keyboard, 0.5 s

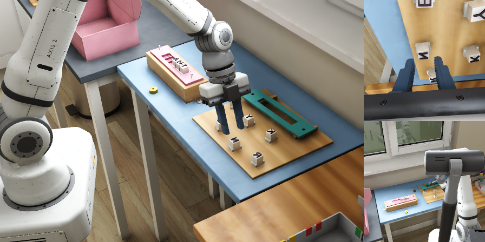R 52 808 1059, 14 95 -29, 90 0 43, 30. Camera 877, -5 59 80, 100 9 0

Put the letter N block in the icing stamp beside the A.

> f7 s2
